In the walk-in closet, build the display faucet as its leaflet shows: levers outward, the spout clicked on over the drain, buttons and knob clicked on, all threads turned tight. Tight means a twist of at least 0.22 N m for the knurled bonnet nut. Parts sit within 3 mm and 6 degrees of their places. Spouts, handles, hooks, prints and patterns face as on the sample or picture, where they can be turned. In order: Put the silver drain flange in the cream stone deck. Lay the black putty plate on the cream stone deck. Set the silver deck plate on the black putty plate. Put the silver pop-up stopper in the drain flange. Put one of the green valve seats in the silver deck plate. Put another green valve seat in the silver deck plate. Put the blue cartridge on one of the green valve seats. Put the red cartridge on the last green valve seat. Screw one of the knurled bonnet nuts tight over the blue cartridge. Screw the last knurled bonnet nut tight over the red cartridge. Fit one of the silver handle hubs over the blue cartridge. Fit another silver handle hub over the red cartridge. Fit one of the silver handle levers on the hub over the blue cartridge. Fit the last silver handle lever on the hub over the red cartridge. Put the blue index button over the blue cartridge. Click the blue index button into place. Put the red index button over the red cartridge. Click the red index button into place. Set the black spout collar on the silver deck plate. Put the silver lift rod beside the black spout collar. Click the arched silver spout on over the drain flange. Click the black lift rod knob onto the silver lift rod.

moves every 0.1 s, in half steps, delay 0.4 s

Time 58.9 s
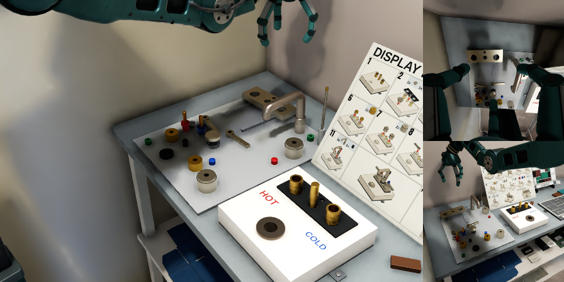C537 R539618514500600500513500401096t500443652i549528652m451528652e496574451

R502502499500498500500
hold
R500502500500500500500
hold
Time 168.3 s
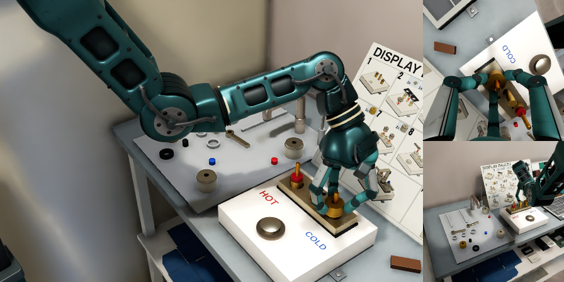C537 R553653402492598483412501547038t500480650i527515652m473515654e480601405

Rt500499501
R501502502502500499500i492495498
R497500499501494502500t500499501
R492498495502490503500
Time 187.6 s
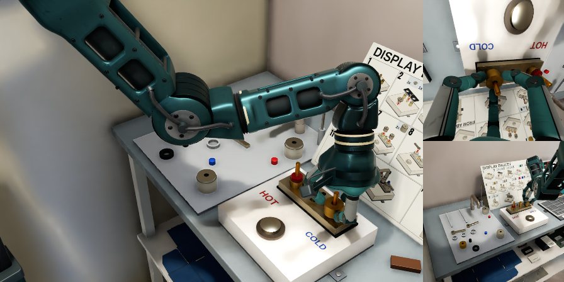C537 R552652401495597526483474595035t500476652i524514652m478513653e487598398

R503510501502422499500t500499500i496498500m501500500
R499506498502472499500t500503499i496498498m506497497
R498504497500540500500t500508497i489494495m513493494
R498504494500592500500t500513495i484491492m517490491
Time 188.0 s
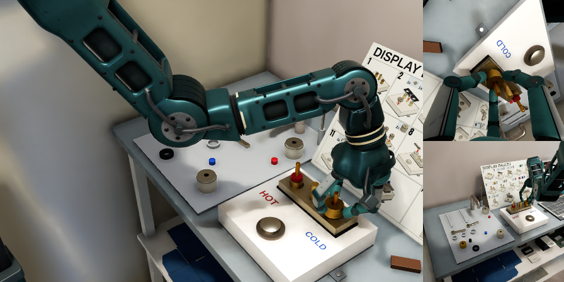C537 R552652401477597513417474550033t500477652i524514652m479512653e485599398

R498502494500620500500
R497502495500626500500t500512495m518490491
R495502496498626501500t500513494i483490492m519489490
R494502499498626501500
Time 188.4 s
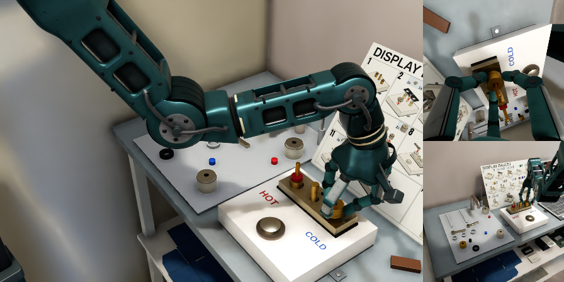C537 R552653401475597508408474529030t500478652i522513652m480512653e485599398

R496502501500626500500
R497502502500618500500
R498502501501578502500t500511495i485492493m517490491
Rt500513494i483491492m519489490
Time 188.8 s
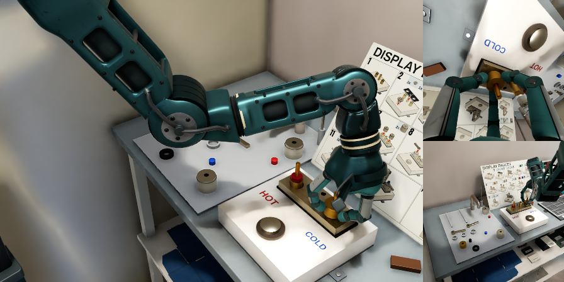C537 R552653401490597524461474589029t500479652i521512652m480512653e485599398

Rt500510496i486492494m516491492
R503500501500500500500t500509496i488493495m514492493
Rt500511495i486492493m516491492
Rt500509496i487493494m514492493
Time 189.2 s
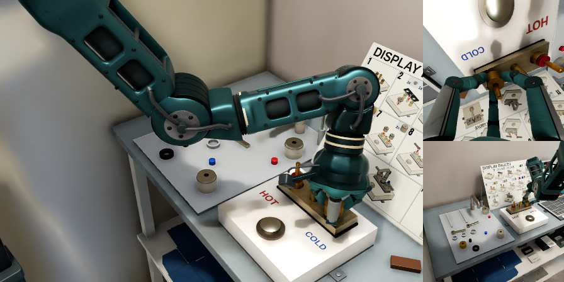C537 R551653401509597524534475591029t500479652i521512652m480511653e487598398

R503502501t500507497i491495496m510494495
R503502501500496500500t500502499i497498499m504498499
R503500501499484498500t500499500i501500500m499500500
R504496502501446497500t500499500i501501500m499501500
R506494501502406499500t500499500i501501500m498501500
R506496501500384500500t500499500i502501500m498501500
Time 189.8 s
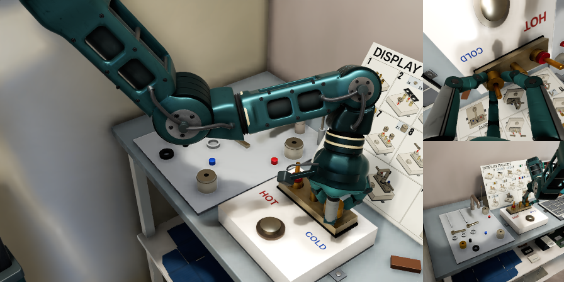C537 R551653401509597523536475590029t500479652i522513652m480511653e487598398

R506500501500380500500m498501500
R504502502500378500500
R501504502499380498500t500503500i497498500m503498500
R502508503499380498500t500505500i496497500m505497500
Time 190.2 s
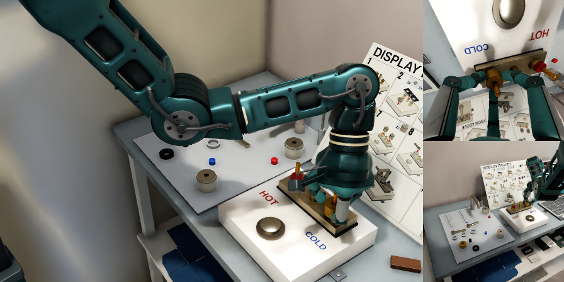C537 R552652401501597526502474597034t500476653i524514652m479512653e486598398

R502512503500386500500t500505500
R501510502500422500500t500499500i498499500m501499500
R499506498500472500500t500505498i492496497m508495496
R497506495500540500500t500510495i485492493m516491492
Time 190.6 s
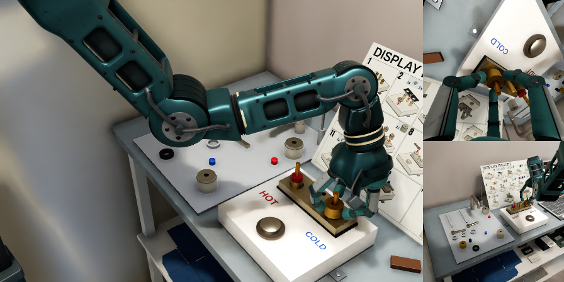C537 R552652401481597518429474566036t500476652i525514653m478513653e485599398

R497504495500592500500t500513495i483491492m518490491
R496504493500620500500t500511495
R495502496500626500500t500512495i483491492m519489490
R493502497500626500500t500513494i482490491
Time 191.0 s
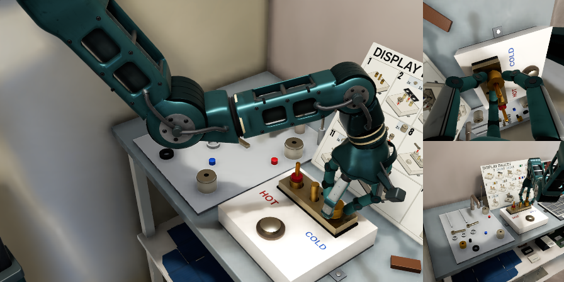C537 R553653401475597505405475519032t500478653i523513653m479512653e485599398

R494502499500626500500
R496502501501626502500m520489489
R497502502501618502500t500510496i487493494m515492493
R499502503498572501500t500503499i495497498m505497498
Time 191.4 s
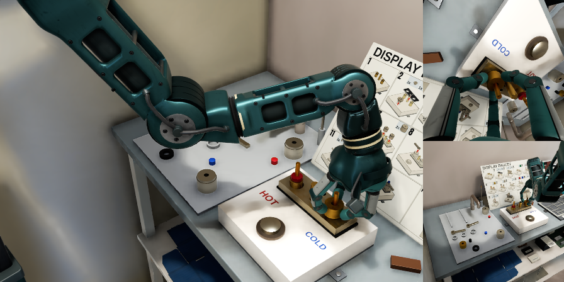C537 R552653401486597521443475578029t500479652i522512652m480512653e485599398

R501502502500518500500t500499500i501500500m499500500
R506498501501452502500t500499500m499501500
R508494502501406502500t500499500i501501500m498501500
R508494502500382500500t500498500i502501500m498501500
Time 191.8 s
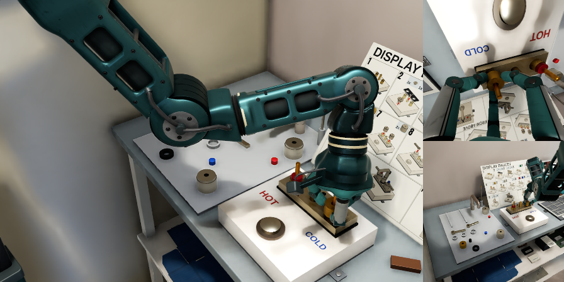C537 R551653400507597525522474594029t500480652i522512652m480511653e486598398

R506500501500378500500t500498499i502501500m498501500
R504502502500378500500i502501499
R504504502501378497500t500503500i497499500m504498499
R502508503501378497500i496498500m506497499
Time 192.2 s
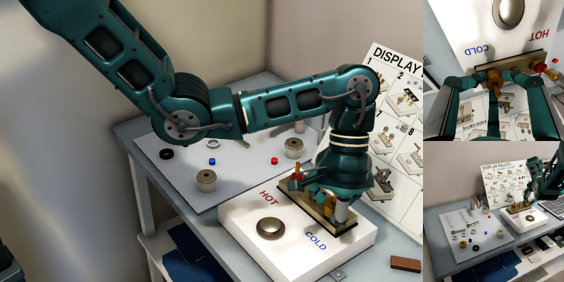C537 R552652401501597525503475597034t500476653i523513652m478512653e487598398

R501512502499388498500
R501508502500424500500t500499500i496498500m501500500
R499506498500472500500t500504498i494496497m507496497
R498504497500538500500t500510496i487493494m514492493
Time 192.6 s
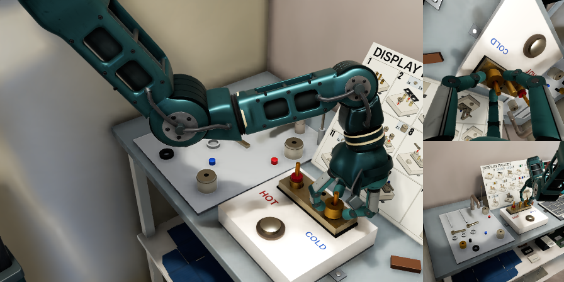C537 R552652401481597518429474565036t500475652i525514652m477513653e485599398

R498504494500592500500
R497502495500622500500
R497502495500626500500i487493494m514492493
R495502496500626500500t500510496i486492494m516491492
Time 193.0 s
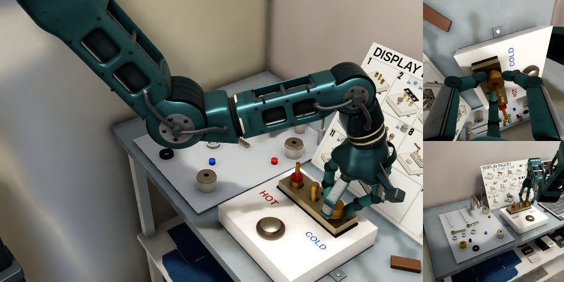C537 R552653401475597505405475519032t500477652i523513653m479512653e485599398

R494502499500626500500t500512495i484491492m518490491
R496502501501626502500i483491492
R497502502501618502500t500509496i487493494m514492493
R498502501500572500500t500503499i496498499m505497498
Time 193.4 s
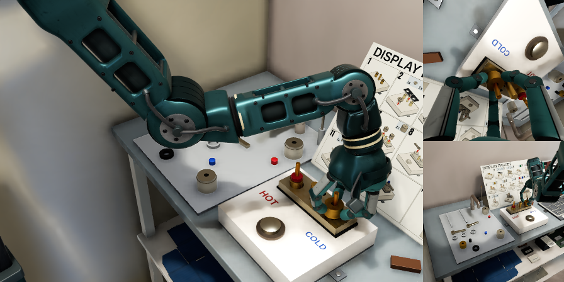C537 R552653401485597521442475578029t500479652i522513652m480512652e485599398

R501502502500518500500t500499500i501500500m499500500
R506498501501454502500t500499500m499501500
R507494500501406502500t500498500i501501500m498501500
R508494502500382500500t500498500i502501500m498501500
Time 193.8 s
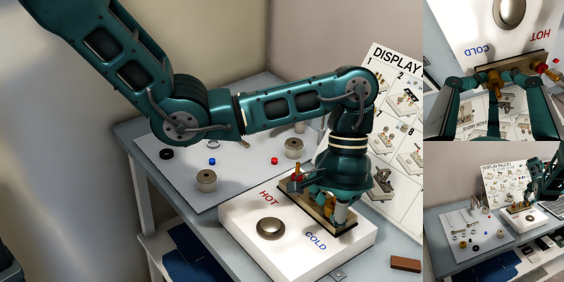C537 R551653401506597525522474594029t500479652i522512652m480511652e486598398

R506500501499378498500
R504502502499378498500
R504504502500378500500t500502500i498499500m503498500
R502506503500378500500t500504500i496498500m505497500
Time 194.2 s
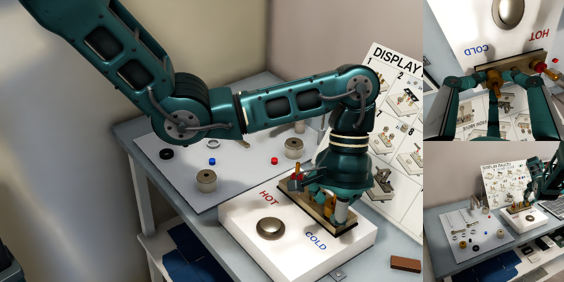C537 R552652401501597526503474597034t500476652i523513652m478512653e486598398

R502510503500386500500
R501510502501422497500t500499500i496497500m501500499
R501508497502472499500t500502500i497498499m505497498
R498504497500540500500t500507497i489494495m512493494
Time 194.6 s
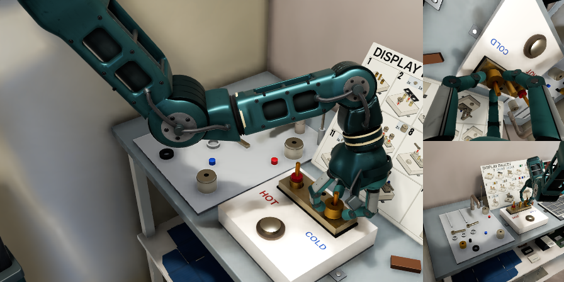C537 R552652401481597517429474566036t500475652i524514652m477513653e485599398

R498504494500594500500t500513495i484491492m518490492
R497504495500620500500i484491492m519489491
R497502495500626500500t500512495i483490492m519489491
R496502498498626501500m520489490
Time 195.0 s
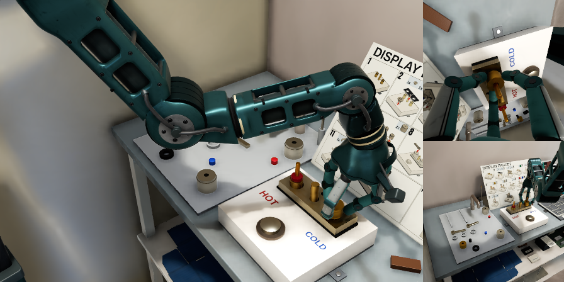C537 R552653401475597505405475519032t500477652i523513653m479512653e484600398

R496502498498626501500t500511495i485491493m518490491
R496502501501626502500t500510496i486492494m516491492
R497502502500618500500t500508497i489494495m513493494
R498502501500574500500t500503499i496498499m504497499
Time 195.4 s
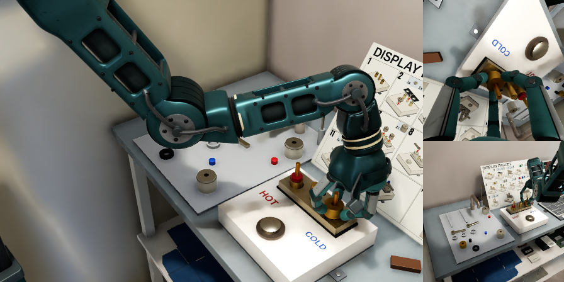C537 R552653401485597521442475578029t500479652i521512652m480512653e485599398

R503502501500518500500t500499500i501500500m499500500
R506498501501454502500t500499500
R508494502501406502500t500498500i501501500m499501500
R508496502500382500500t500498500i501501500m498501500
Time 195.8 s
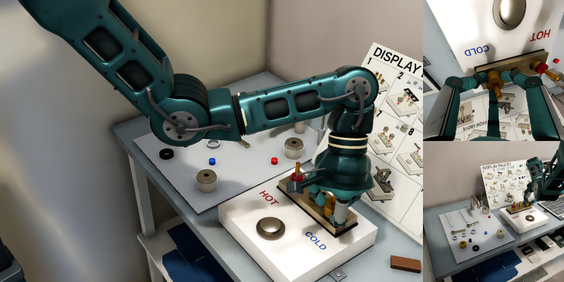C537 R551653400506597524522475594029t500479652i521512652m480512653e486598398

R506500501500378500500t500498499i502501499
R504502502500378500500
R504502502500380500500t500503500i497498500m504498499
R502508503502380499500t500503501m506497500
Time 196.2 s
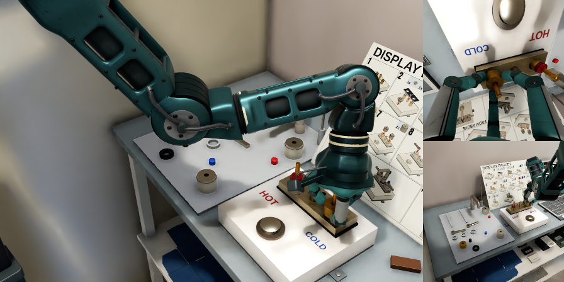C537 R552652401501597525503475597034t500476653i523513653m479512653e486598398

R501512502501386497500t500503501
R501510502499422498500t500504501i501501500m500500499
R501506497499472498500t500505500
R498504497500538500500t500502499i495497498m507496497
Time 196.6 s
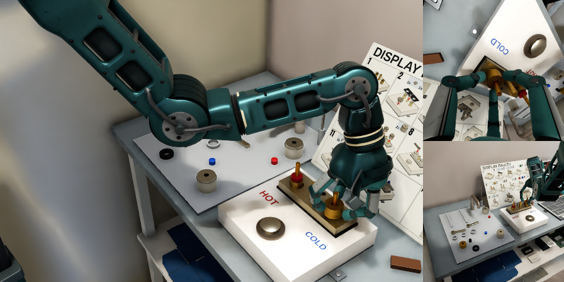C537 R552652401481597517429474566036t500475652i524514652m478513653e485599398

R496504493501592502500t500506496i488493495m515492494
R494502494501622502500t500512494i482490492m521488490
R496502493500626500500t500515493i482490492m522488489
R495502496498626501500t500513494i485491493m520489490
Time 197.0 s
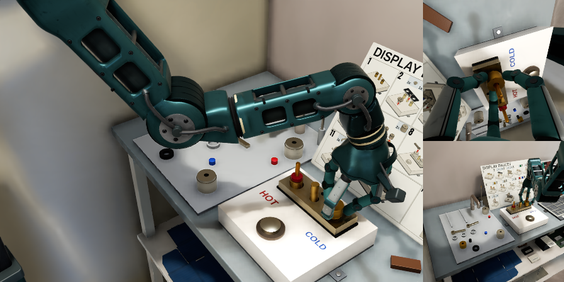C537 R553653401476597505405475519033t500479653i524514653m478513653e485599398

R496500498498626501500t500514493i483490492m521488489
R494500502500628500500t500513494
R496500505500620500500t500512495i482490492
R498500504500580500500i481490491m522487488
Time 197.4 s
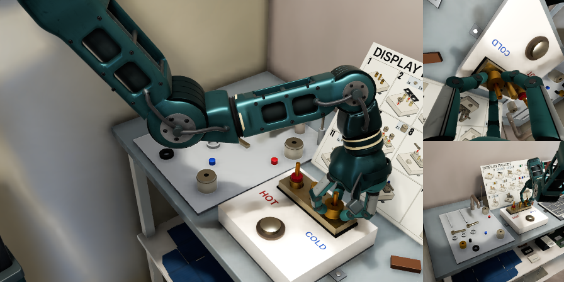C537 R552653401485597521442474578029t500479652i521512652m480512653e485599398

hold
Ri481490491m521488489
hold
Rt500508497i485493494m517491492
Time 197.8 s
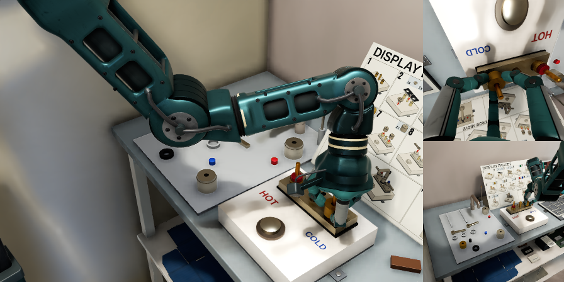C537 R551653400507597524522475594028t500482651i522513652m480511653e486599398

R507502507503500501500t500503499i495497498m506497498
R509500511504490502500t500499500i501500500m499500500
R511496510503450501500t500499500i501501500
R511494510503406501500t500499500i501501500m498501500
R510496508500382500500t500500499i502501500m498501500
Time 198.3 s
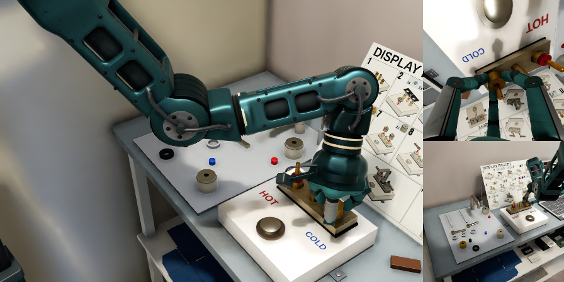C537 R551653400509597523534475591028t500482651i522513652m479512654e486598398

R509498506500376500500t500500499m497502500
R506500506502376499500t500500498i501500500
R505502504502376499500t500499500i497498500m506497499
R503508505501378497500i495497500m508496499
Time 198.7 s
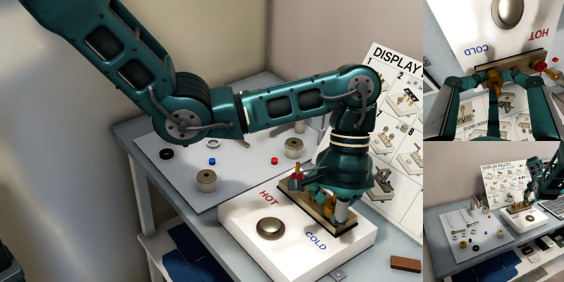C537 R552652401500597526505474597033t500477653i523514653m478513654e487598398

R503512505501386497500t500498501
R504510502501422497500i499500499m506496499
R504506499499472498500t500503499i494496497m506497497
R502504496500540500500t500509497i486492494m512493494
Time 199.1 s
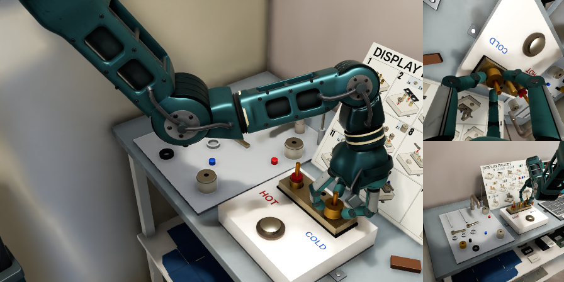C537 R552652402480596517430473567037t500475651i524514653m477514654e486598398

R498502494500594500500t500514494i480488490m518489489
R500502493500622500500i480488490m519489489
R498502494500628500500i481489491
R497502495500628500500
